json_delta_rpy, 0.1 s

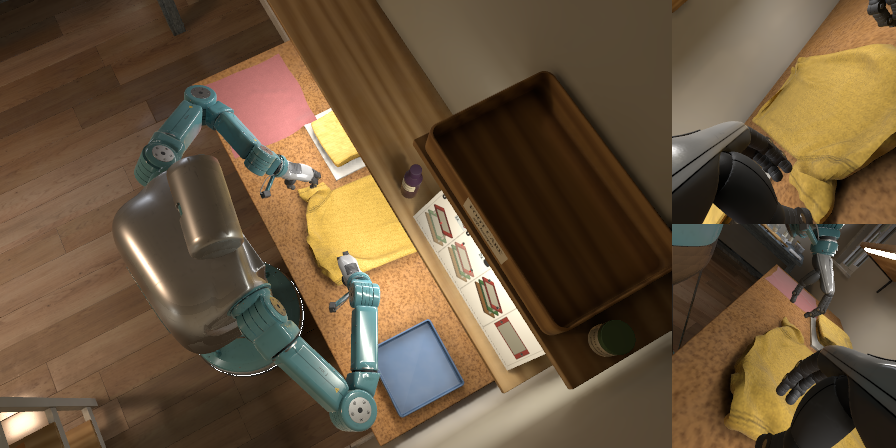R 336 -221 86, -1 1 -100, 37 93 0, 46, tips 15 16 124, 21 77 125, 4 78 125. L 394 84 86, 0 0 -100, -89 46 1, 43, tips 15 -18 124, 21 -76 125, 4 -76 125. Base. Camera 108 -497 1698, 17 25 -95, 81 -59 -1

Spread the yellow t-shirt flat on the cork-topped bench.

{"right": {"position": {"x": -1.0, "y": 2.1, "z": -4.4}, "rotation": {"roll": -0.2, "pitch": -0.3, "yaw": 1.2}}, "left": {"position": {"x": -0.3, "y": 0.1, "z": -5.2}, "grip": 0.44}}
